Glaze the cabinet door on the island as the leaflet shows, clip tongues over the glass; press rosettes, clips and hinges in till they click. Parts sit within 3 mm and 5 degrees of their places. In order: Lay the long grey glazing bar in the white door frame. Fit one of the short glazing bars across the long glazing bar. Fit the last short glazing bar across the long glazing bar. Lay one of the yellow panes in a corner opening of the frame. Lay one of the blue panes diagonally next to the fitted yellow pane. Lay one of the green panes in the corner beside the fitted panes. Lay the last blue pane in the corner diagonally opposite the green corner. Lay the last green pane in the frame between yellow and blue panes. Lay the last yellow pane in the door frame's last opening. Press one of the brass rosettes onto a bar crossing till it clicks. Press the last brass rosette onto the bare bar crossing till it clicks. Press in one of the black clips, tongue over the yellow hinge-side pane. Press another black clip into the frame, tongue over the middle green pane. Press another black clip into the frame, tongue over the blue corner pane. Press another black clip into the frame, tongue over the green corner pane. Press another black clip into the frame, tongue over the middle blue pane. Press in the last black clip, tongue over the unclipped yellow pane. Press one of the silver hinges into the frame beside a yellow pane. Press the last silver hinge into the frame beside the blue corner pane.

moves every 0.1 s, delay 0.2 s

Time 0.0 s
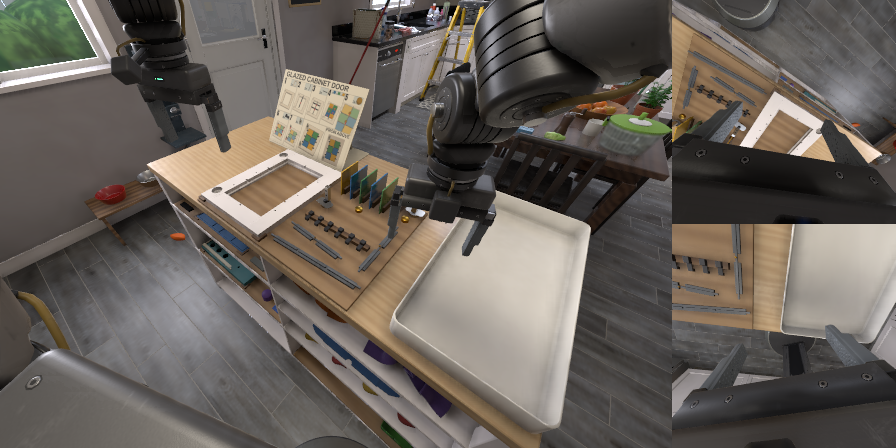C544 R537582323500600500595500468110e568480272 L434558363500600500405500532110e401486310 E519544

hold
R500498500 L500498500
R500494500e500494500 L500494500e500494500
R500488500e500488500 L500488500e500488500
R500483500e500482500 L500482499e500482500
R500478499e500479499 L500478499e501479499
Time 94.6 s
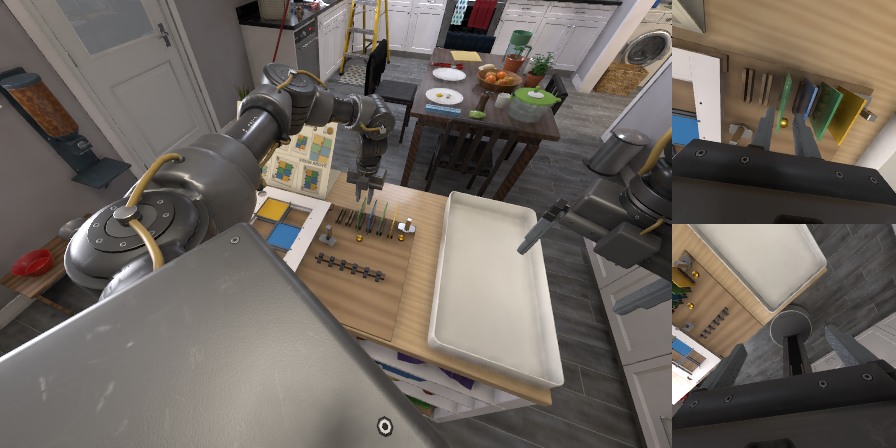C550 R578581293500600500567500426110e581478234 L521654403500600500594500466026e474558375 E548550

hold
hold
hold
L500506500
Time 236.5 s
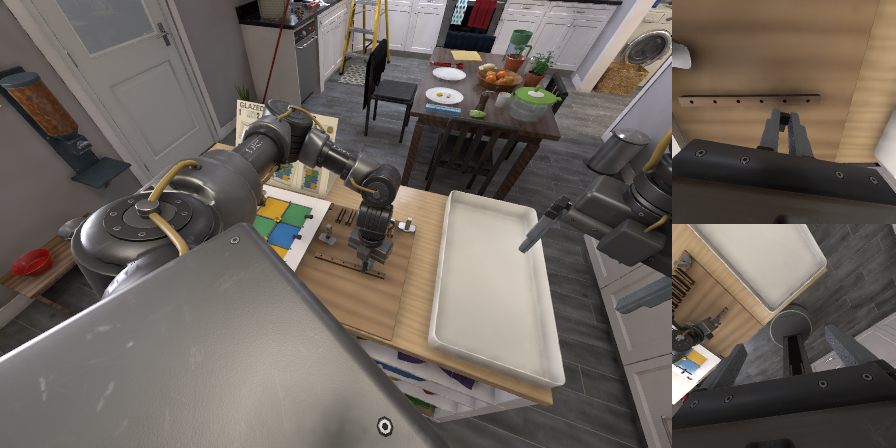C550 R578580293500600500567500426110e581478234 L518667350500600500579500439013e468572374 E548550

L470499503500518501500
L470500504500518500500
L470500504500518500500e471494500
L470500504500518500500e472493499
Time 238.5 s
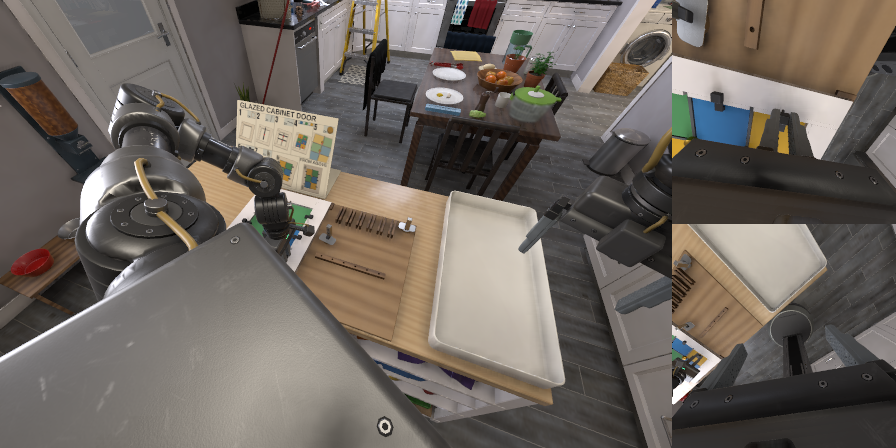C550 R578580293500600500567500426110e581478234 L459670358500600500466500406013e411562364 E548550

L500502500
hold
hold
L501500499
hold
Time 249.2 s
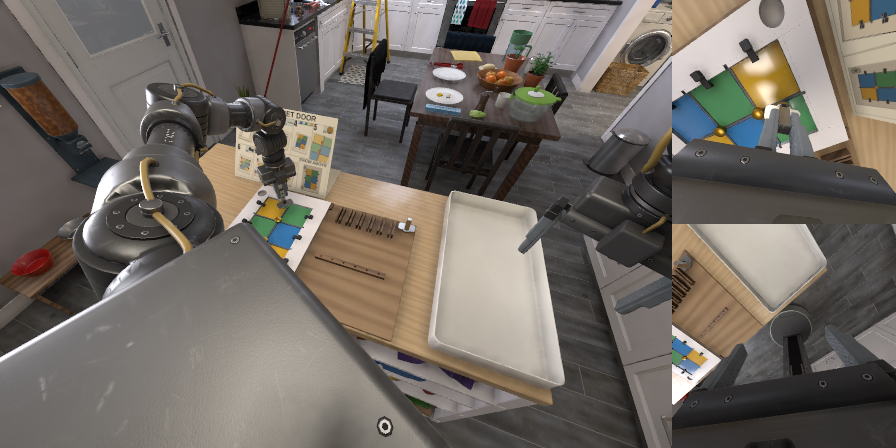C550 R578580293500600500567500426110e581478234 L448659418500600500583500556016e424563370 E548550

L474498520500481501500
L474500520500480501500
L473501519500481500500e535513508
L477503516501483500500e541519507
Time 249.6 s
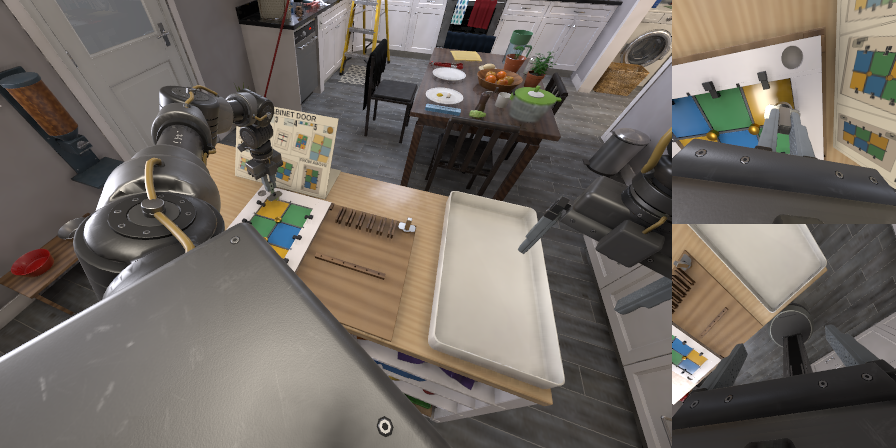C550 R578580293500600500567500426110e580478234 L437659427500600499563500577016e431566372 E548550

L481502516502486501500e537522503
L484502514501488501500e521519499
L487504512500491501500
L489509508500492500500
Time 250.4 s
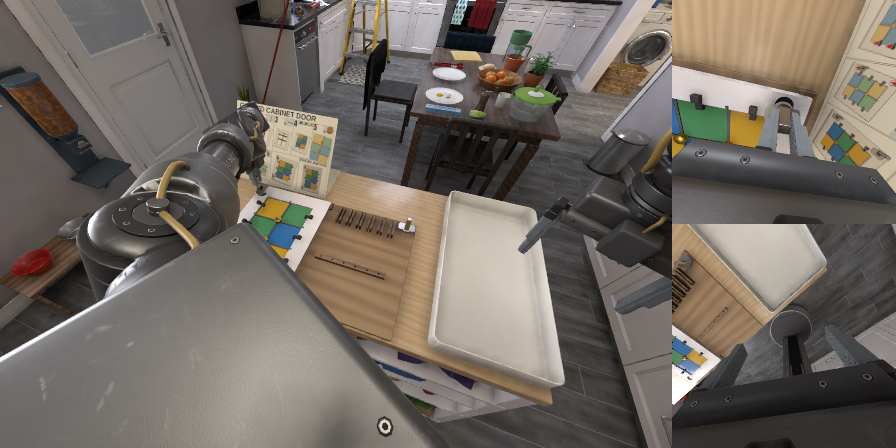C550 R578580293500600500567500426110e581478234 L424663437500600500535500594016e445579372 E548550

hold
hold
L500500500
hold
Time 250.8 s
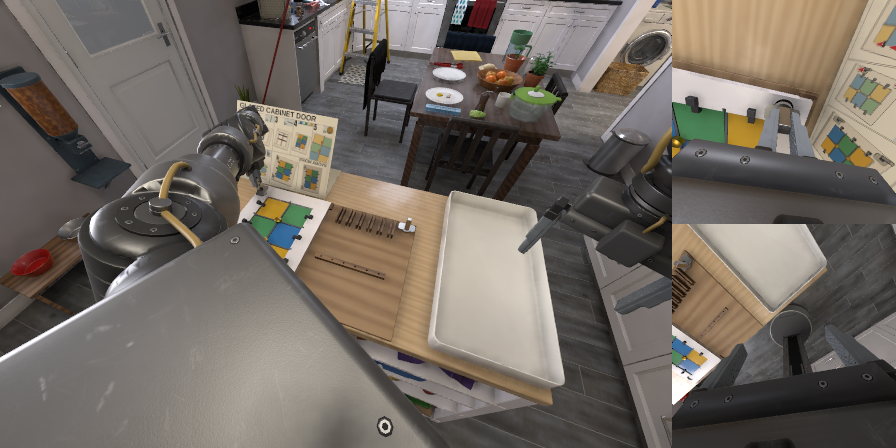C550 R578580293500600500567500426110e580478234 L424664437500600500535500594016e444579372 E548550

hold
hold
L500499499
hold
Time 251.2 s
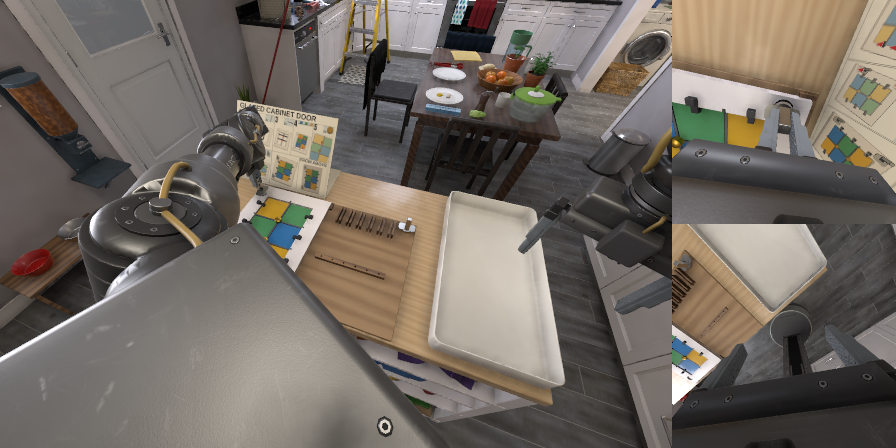C550 R578580293500600500567500426110e580478234 L424664437500600500535500594016e444579372 E548550

hold
hold
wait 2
L500500500
L500501502
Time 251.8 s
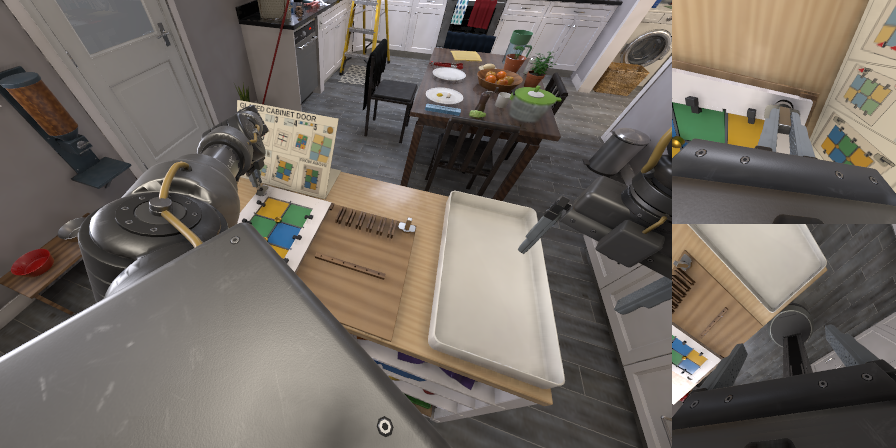C550 R578580293500600500567500426110e580478234 L424664437500600500535500594016e444579372 E548550

L499503502500499500500
L500504501
L500505500500500500500
L500506499
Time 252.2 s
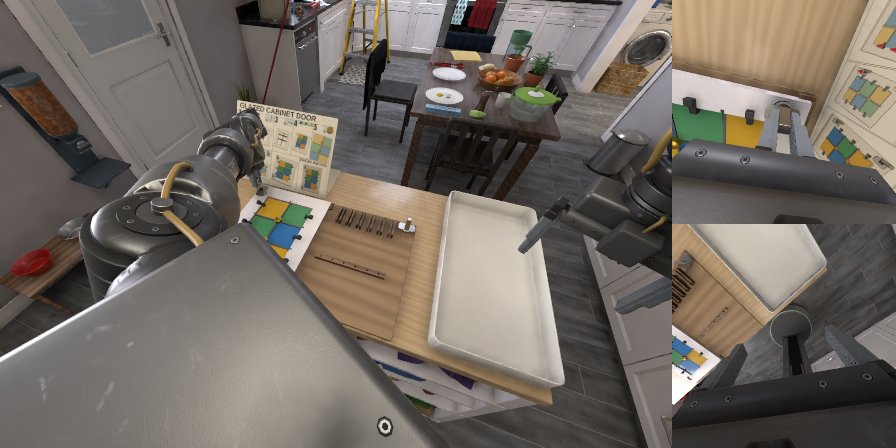C550 R578580293500600500567500426110e580478234 L424666437500600500534500594016e444581371 E548550

L500506499
L501505500
L500505500
L500505500
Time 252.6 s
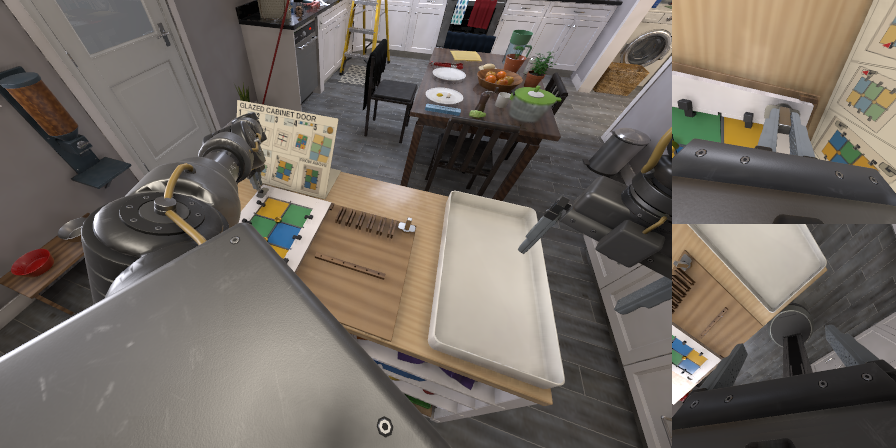C550 R578580293500600500567500426110e580478234 L424668437500600500534500594016e444583370 E548550

L500508500
L500510500
L500511500
L500511500
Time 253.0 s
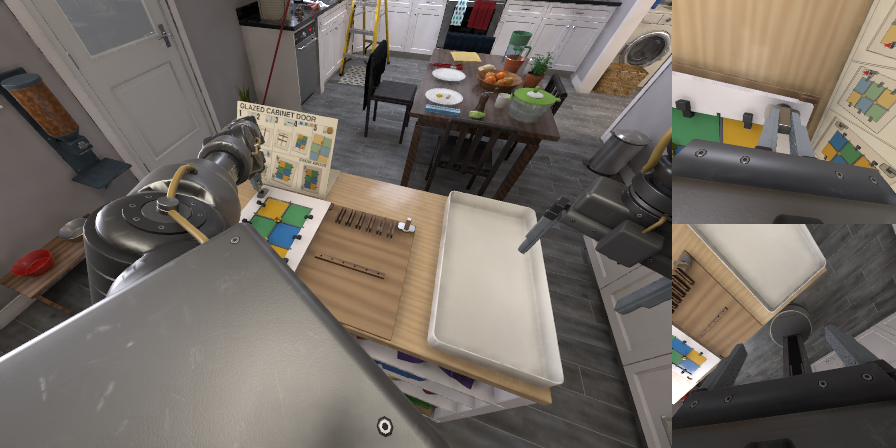C550 R578580294500600500567500426110e580478235 L423668438500600501534499594016e443584371 E548550

hold
L500502501
hold
hold
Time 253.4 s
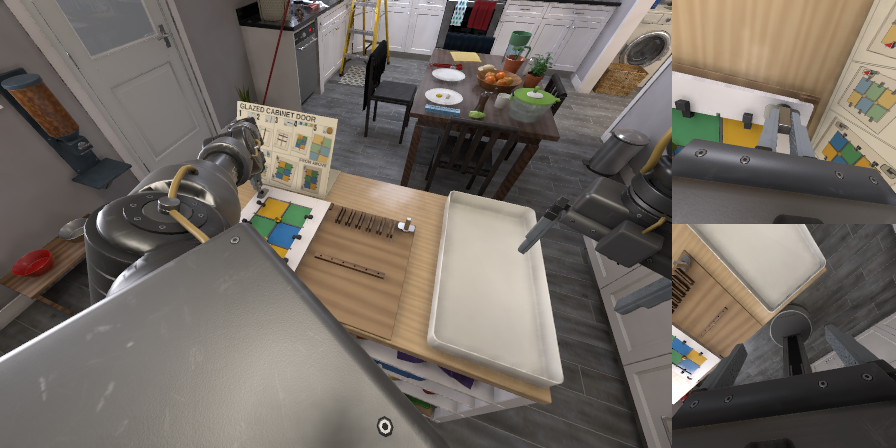C550 R578580293500600500567500426110e580478235 L423668438500600500534500594016e443584371 E548550

hold
hold
hold
L500501500
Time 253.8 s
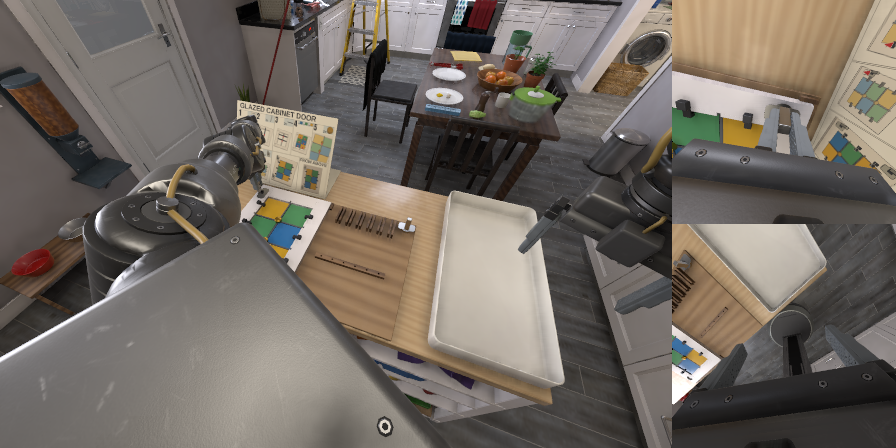C550 R578580293500600500567500426110e580478234 L424668438500600500534500594016e443584370 E548550

L500501499500500500515e499493502
Le498493502
hold
L500500500
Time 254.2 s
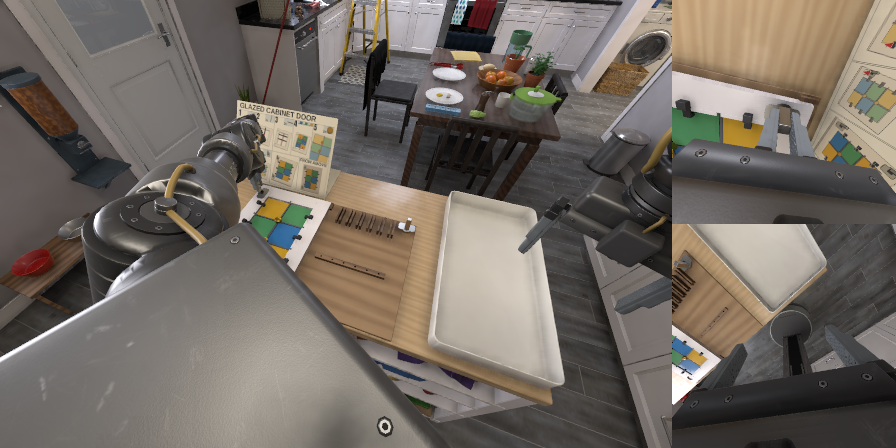C550 R578580293500600500567500426110e580478234 L424668437500600500534500594020e443582371 E548550

hold
hold
hold
L500482500
L502467499500501500500
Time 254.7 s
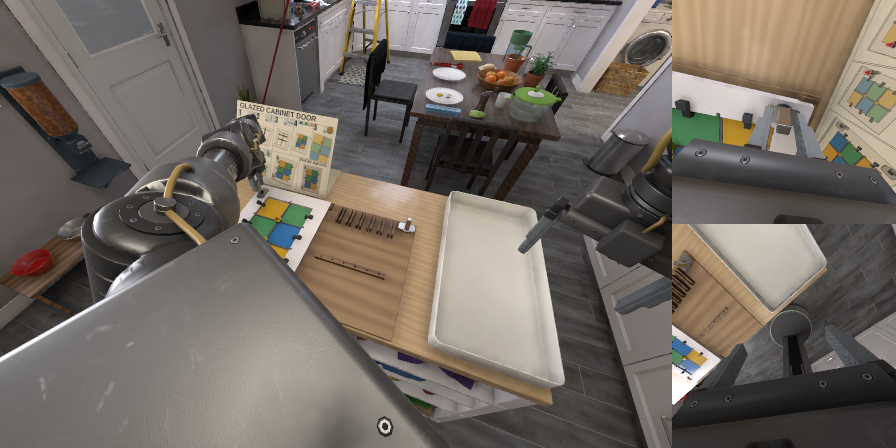C550 R578580293500600500567500426110e580478234 L424668437500600500534500594031e443582371 E548550

L518467494500506500500
L537477486500512500500
L550485482499516501500
L554492481499518501500
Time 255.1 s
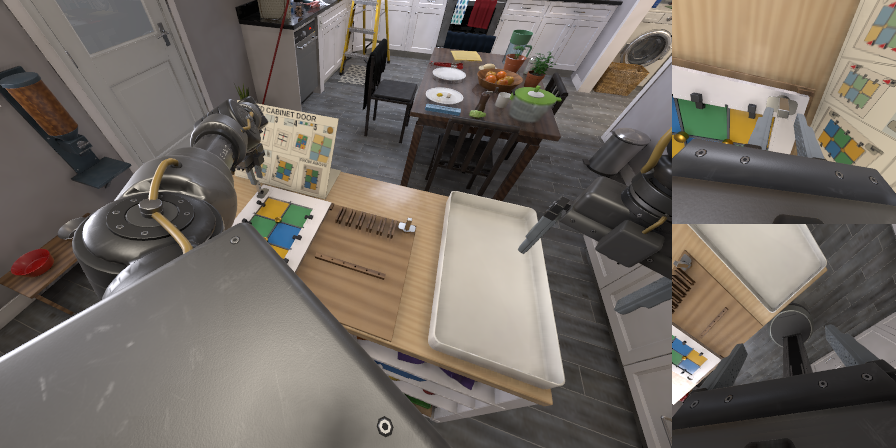C550 R578580293500600500567500426110e581478234 L429658436500600501539499592031e440565374 E548550

L555497481499518500500
L554499482500518500500
L555500483500518500500
L555501482499518499500
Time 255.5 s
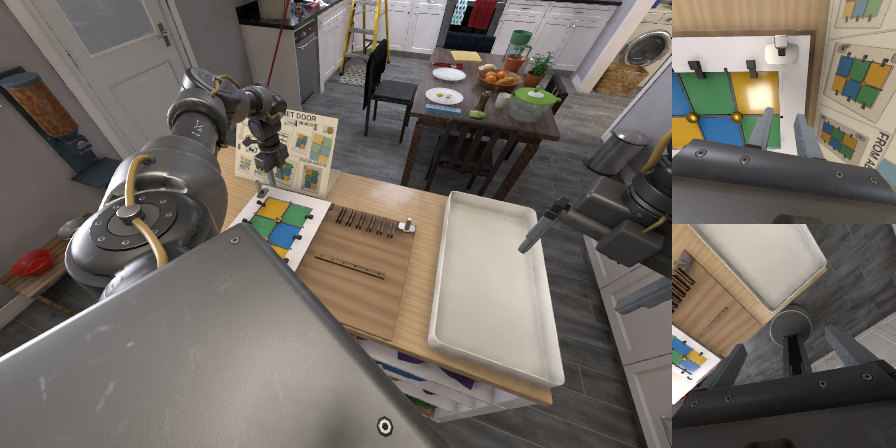C550 R578580293500600500567500426110e581478234 L451655428500600500561500579031e437558374 E548550

L555500481499518499500
L554500481500518500500
L553500482500518500500
L553501482500517500500
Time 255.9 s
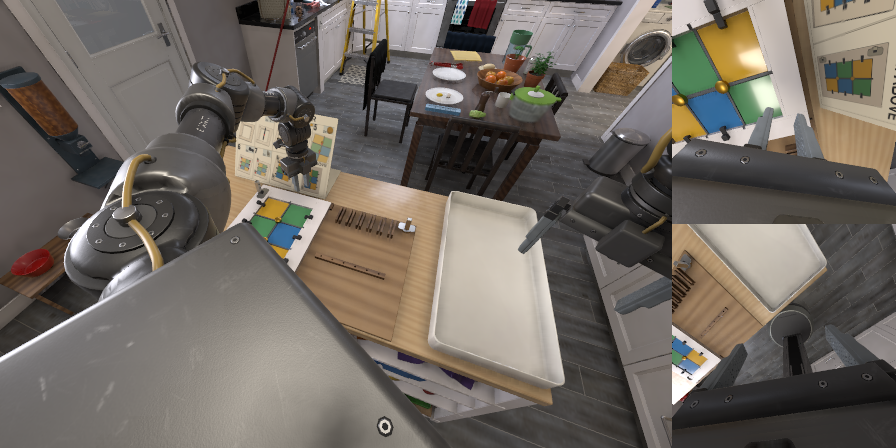C550 R578580293500600500567500426110e580478234 L474655420500600500580500560031e445557376 E548550

L554501482500517500500
L554501482500518500500e539497502
L554500482500518499500
L554500482500518499500
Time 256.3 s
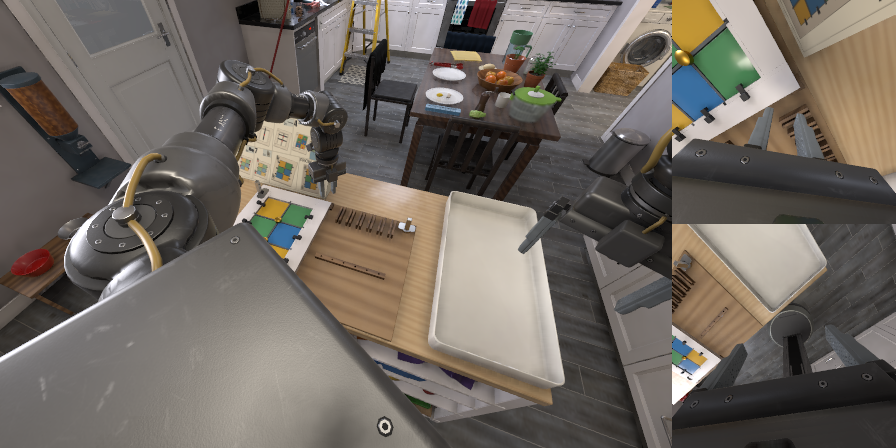C550 R578580293500600500567500426110e580478234 L500656412499600500594501534031e460556377 E548550

L553500482500517500500
L554500482500517500500
L554500482500518500500
L553501482500518500500
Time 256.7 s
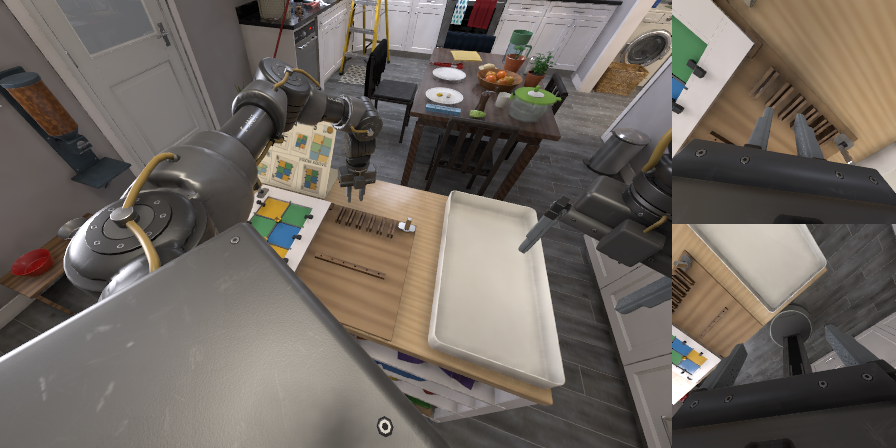C550 R578580293500600500567500426110e580478234 L520656405500600500599500512031e478556375 E548550

L553501482500517500500
L551501483500517500500
L546502484500515500500
L539504487500513500500
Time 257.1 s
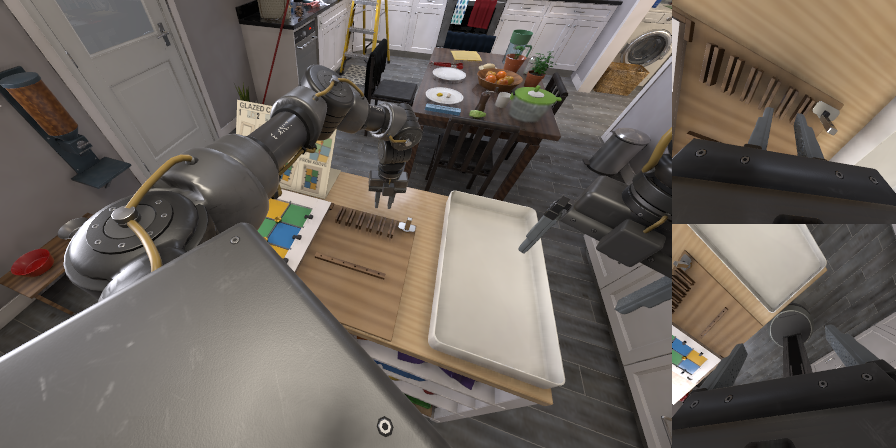C550 R578580293500600500567500426110e580478234 L542656398500600500599500486031e499558368 E548550

L529505491500509499500
L519507494500506499500
L509507497500503500500
L503506499
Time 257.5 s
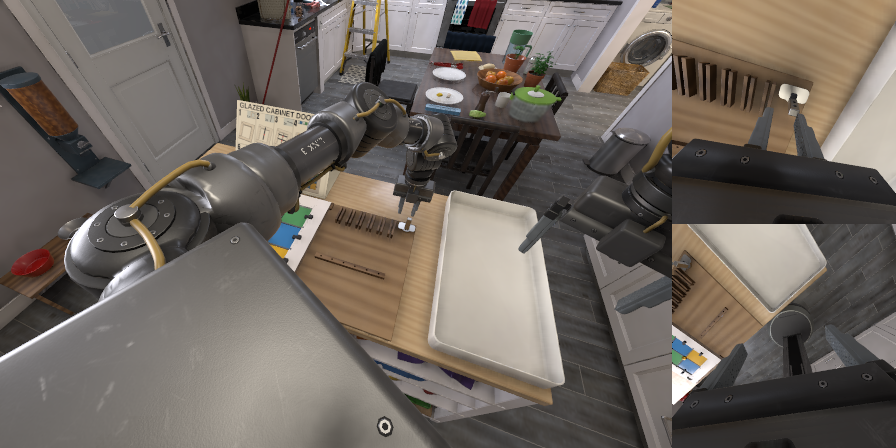C550 R578580293500600500567500426110e580478234 L557658393500600500595500469031e512562359 E548550

L500504500
hold
hold
L500500500
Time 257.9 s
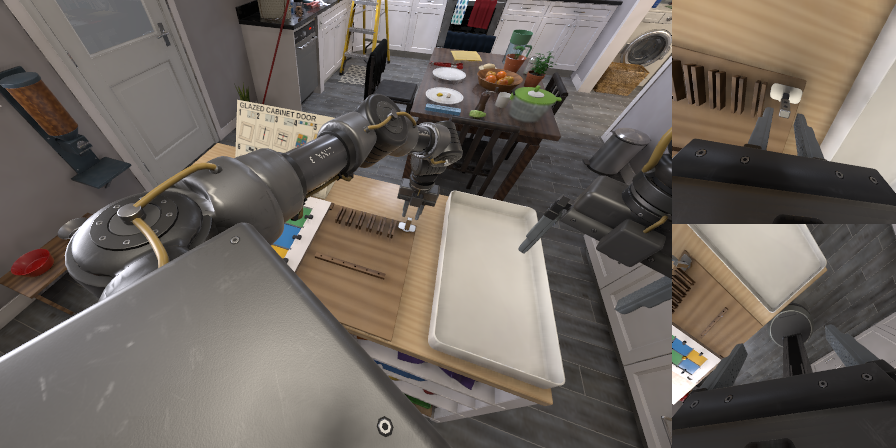C550 R578580293500600500567500426110e580478234 L559660392500600499594500467031e514564358 E548550

hold
hold
L500506500
L501513500
L501518500501501500500
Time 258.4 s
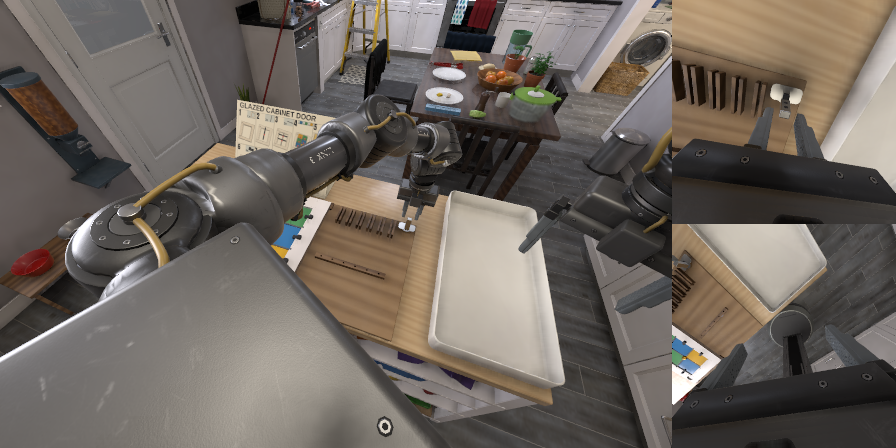C550 R578580293500600500567500426110e580478234 L559662392500600499594500467031e515565357 E548550

L501518500
L501515500
L501510500
L500505500
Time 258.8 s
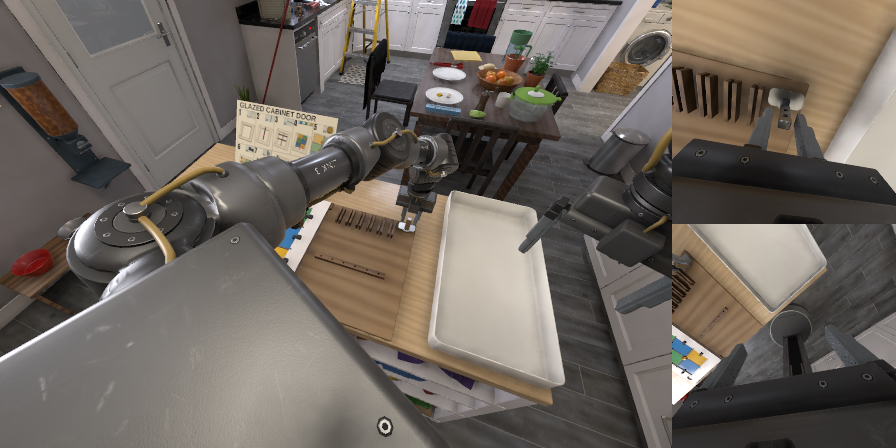C550 R578580293500600500567500426110e580478234 L559669392500600500594500466031e517572354 E548550

hold
hold
L500500499500500500470
hold
hold
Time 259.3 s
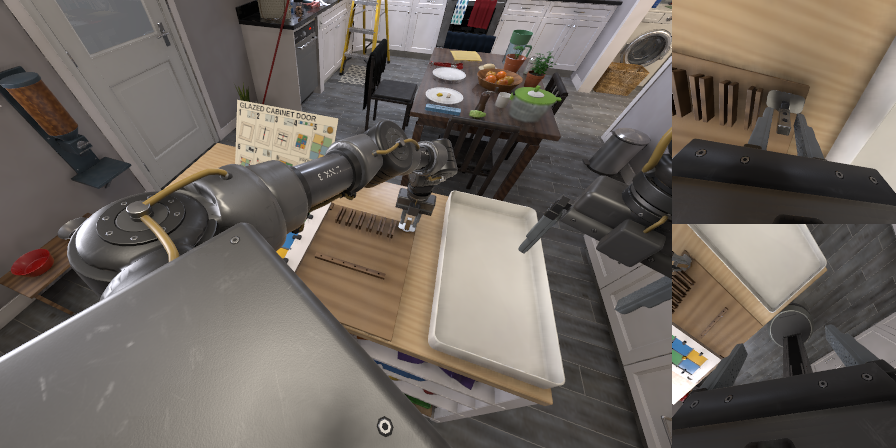C550 R578580293500600500567500426110e580478234 L560670392500600500594500466031e518573353 E548550

hold
hold
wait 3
L500493500
L498485500
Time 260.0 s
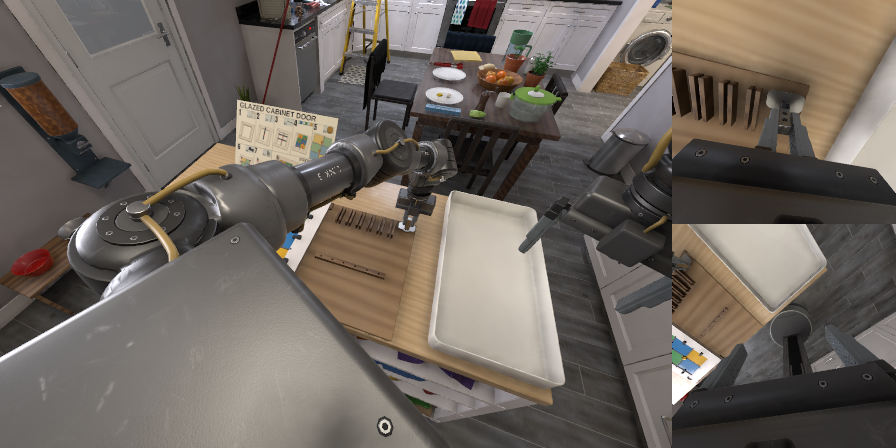C550 R578580293500600500567500426110e580478234 L560670392500600500594500466016e518573353 E548550

L491477499500502500500
L482475497500505500500
L467478495500509500500
L454485493499513500500
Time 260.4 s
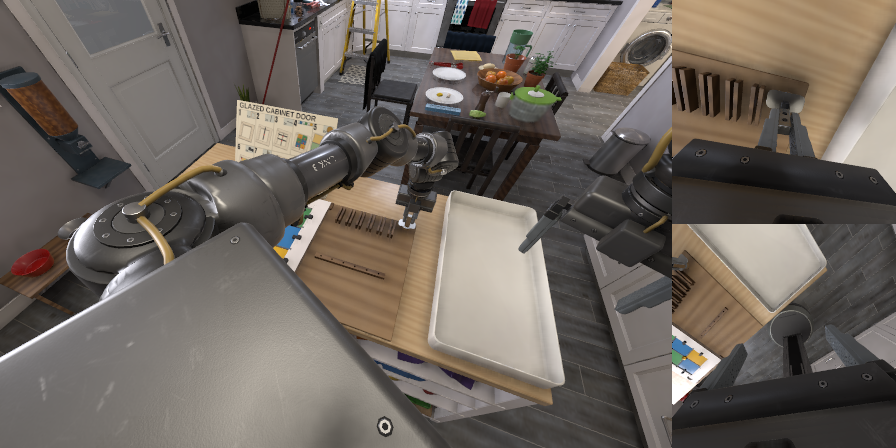C550 R578580293500600500567500426110e580478234 L557663392500600501593501464016e509563361 E548550

L447492492499515499500
L446497491499515500500
L446500491499515500500
L446501491499515501500
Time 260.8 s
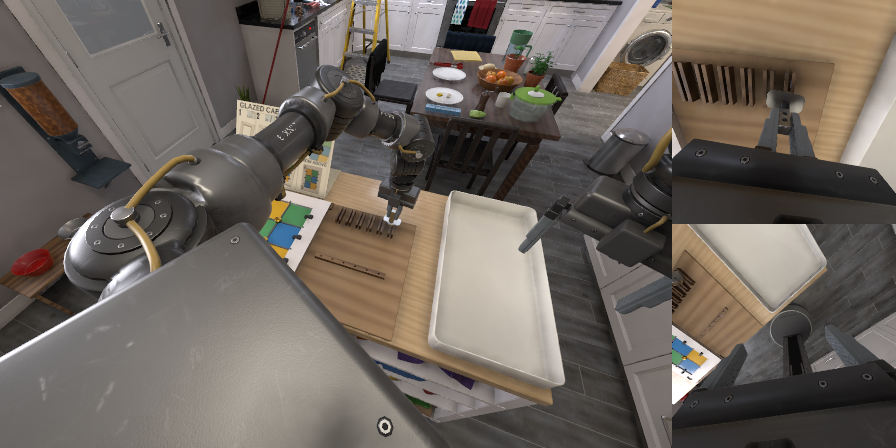C550 R578580293500600500567500426110e580478234 L538658389501600501585500448016e486555373 E548550

L447501491500515501500
L448501491500515500500e449499506
L447501491499515500500e445504502
L445500492499515500500
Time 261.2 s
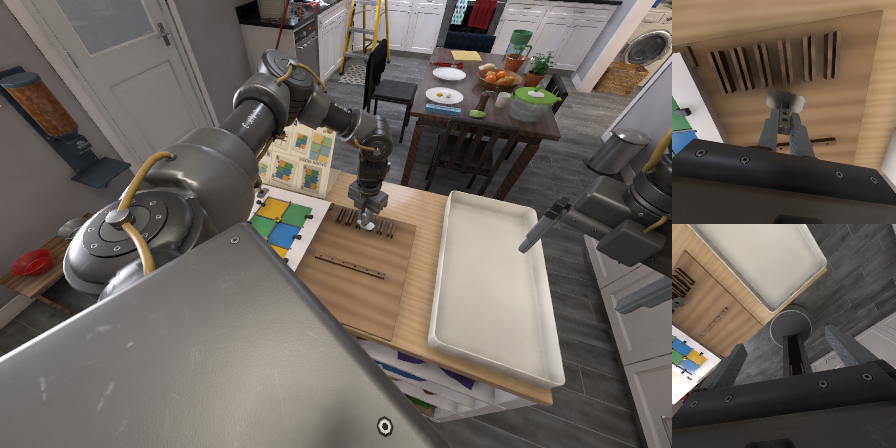C550 R578580293500600500567500426110e580478234 L516658385500600501571501430016e464553377 E548550

L446500492500514500500
L446501491500515500500e445505492
L448500491500515501500
L447500491500515501500
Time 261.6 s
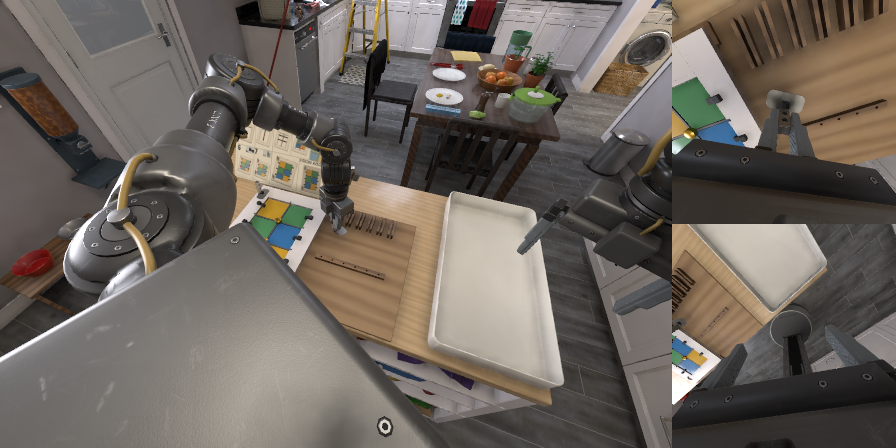C550 R578581293500600500567500426110e581479234 L493659382501600500554500416016e440555375 E548550

L447500491500515500500
L447501491500514500500
L448501491500514500500
L447500492500515500500
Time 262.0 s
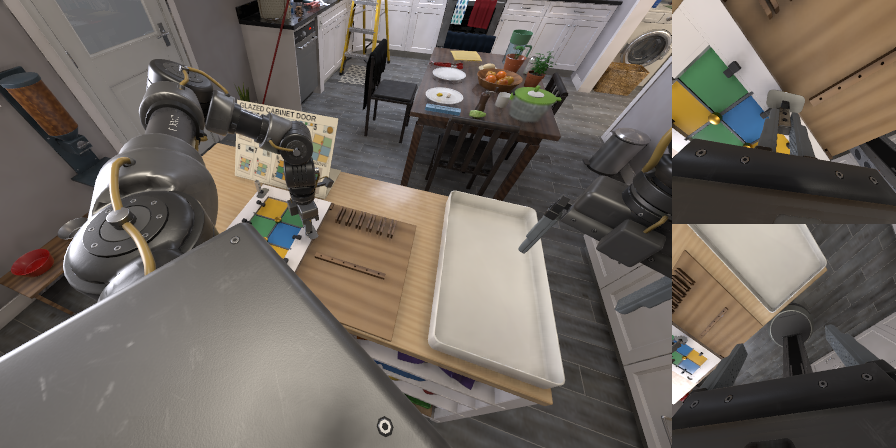C550 R578580293500600500567500426110e580478234 L470659378500600500534500406016e418555368 E548550

L447500491500515501500
L447500491500515501500
L446500491500515500500
L447500492500515500500
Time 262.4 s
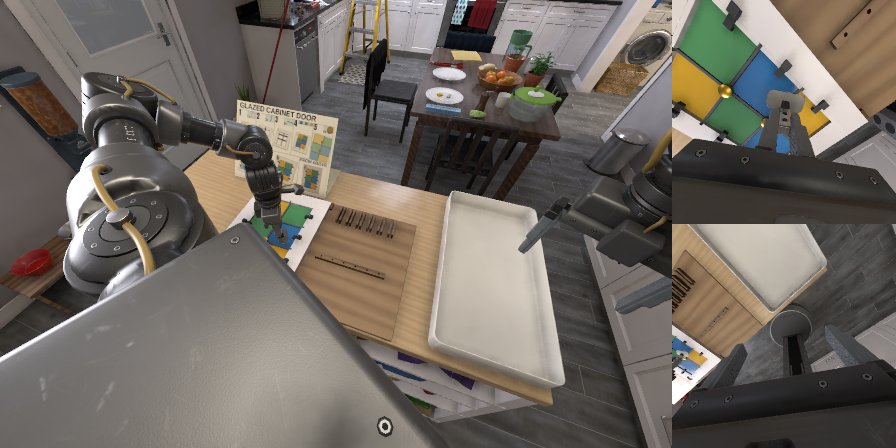C550 R578580293500600500567500426110e581478234 L448659375500600500513500401016e398556355 E548550

L447501491500515501500
L448501491500515501500
L448501492500514500500
L450501492500514500500
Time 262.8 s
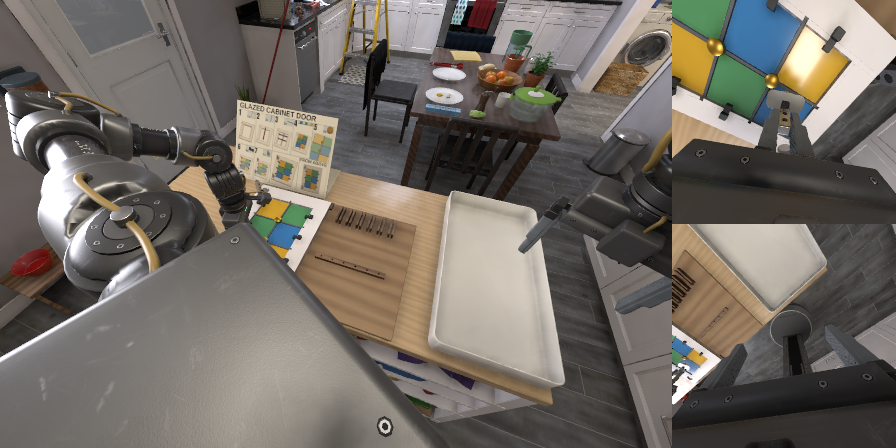C550 R578580293500600500567500426110e581478234 L425659371500600500491500400016e383555340 E548550

L456502493500513500500
L463503494500510501500e489498481
L473505496500507501500
L483507497500505500500
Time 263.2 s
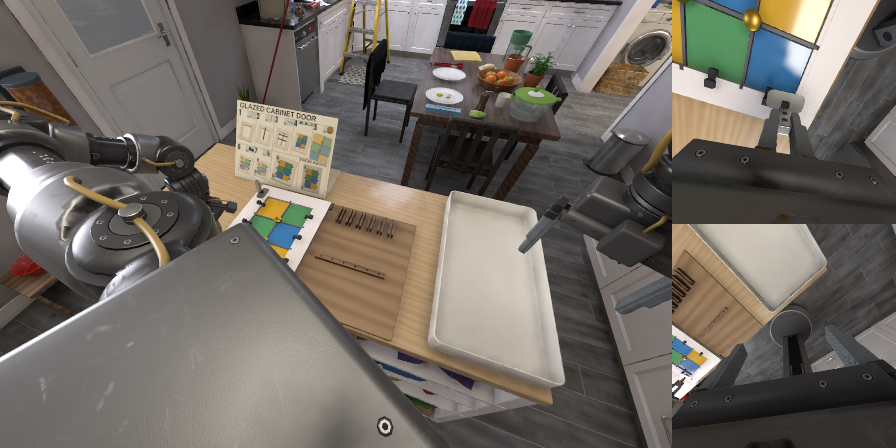C550 R578580293500600500567500426110e581478234 L405660368500600500472500404016e376552329 E548550

L492507498500503500500
L498506499e503497505
L500504500e503495507
L500502500e503495505
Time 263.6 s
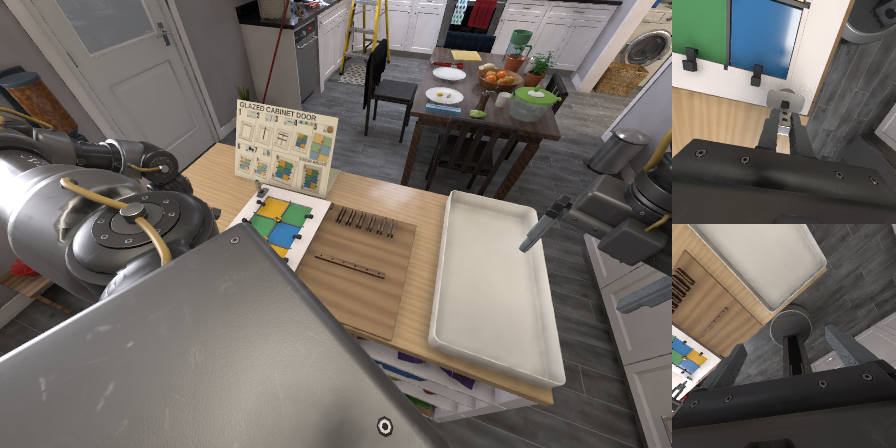C550 R578579293500600500567500426110e581478234 L398663367500600500466500406016e375552328 E548550

Le501498502
hold
hold
hold
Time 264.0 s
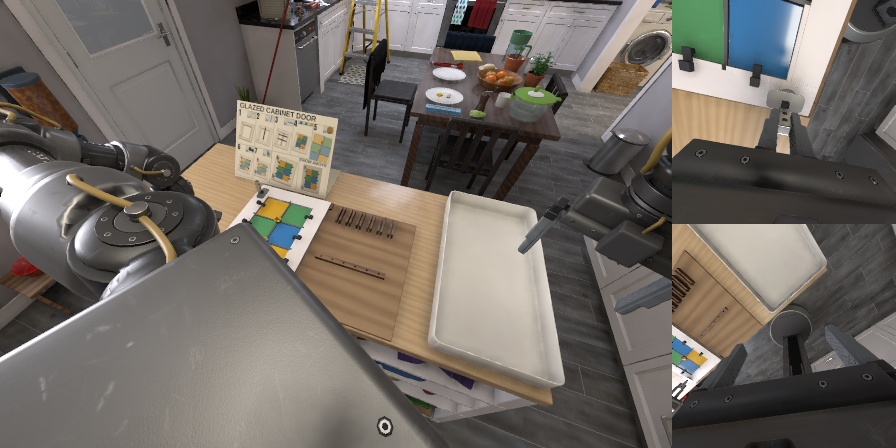C550 R578580293500600500567500426110e580478234 L398664367500600500466500406016e376551329 E548550

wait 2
L501500499
L501502498e502497503
L501503498e503496505
L501504498e504497506
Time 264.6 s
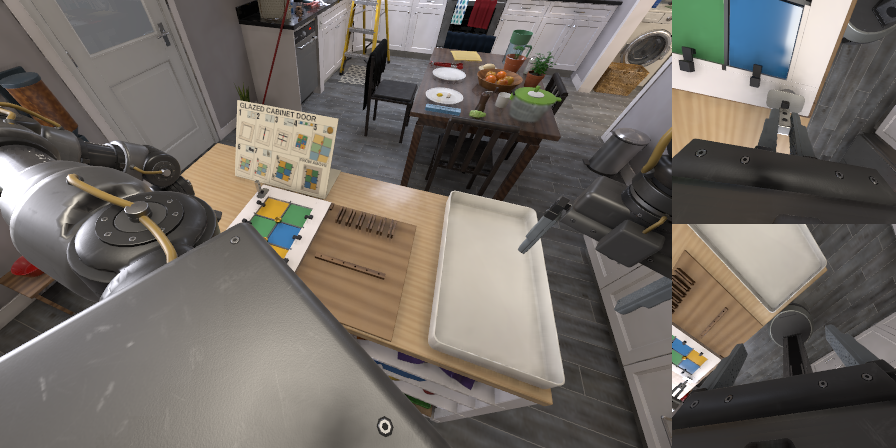C550 R578580293500600500567500426110e580478234 L398664367500600500466500406016e376551330 E548550

L501505499e504498506
L500505499e505497508
L500505500e504497506
L500505500e505497508
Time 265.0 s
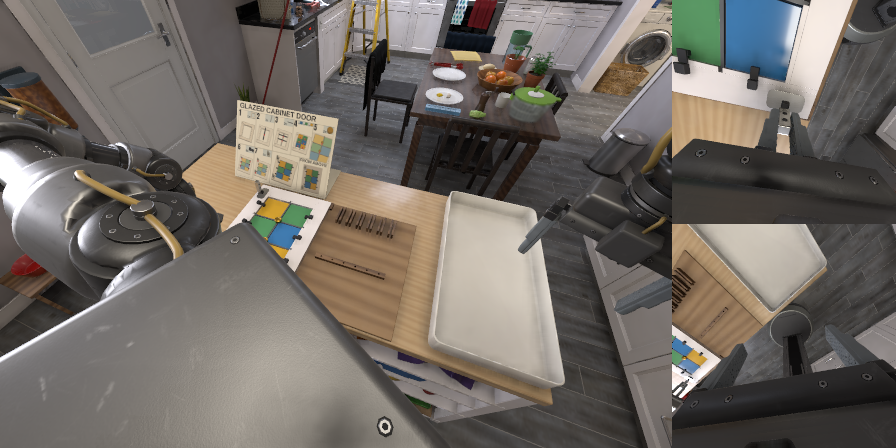C550 R578580293500600500567500426110e580478234 L399666366500600500466500406016e378549333 E548550

L500505499e505499507
L500505500e504498506
L500507500e505501507
L500510500e507501510
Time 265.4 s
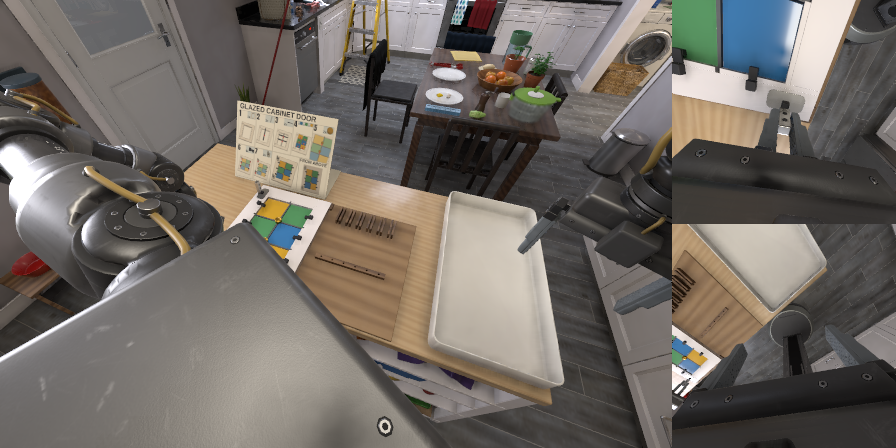C550 R578580293500600500567500426110e580478234 L398669367500600500466500406016e380549336 E548550

R499500502 L499501501e501500501
L500501500e497501496
Le498502497
hold
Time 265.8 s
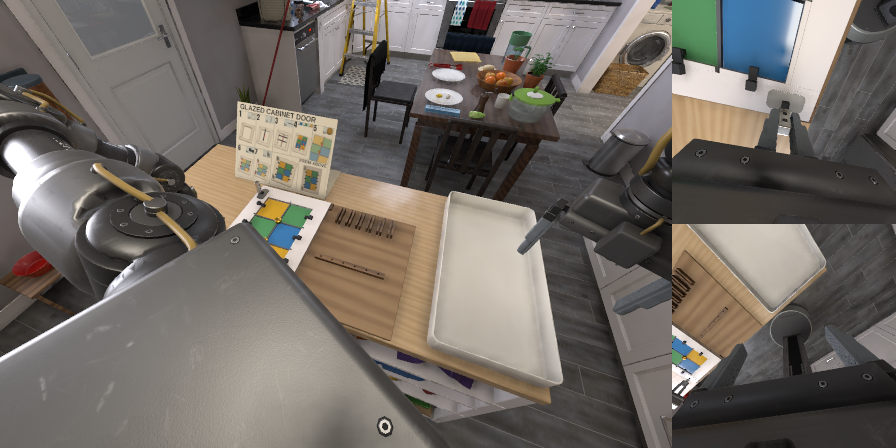C550 R578581293500600500567500426110e580478234 L398668367500600500466500406016e380548336 E548550

hold
hold
hold
L501500500
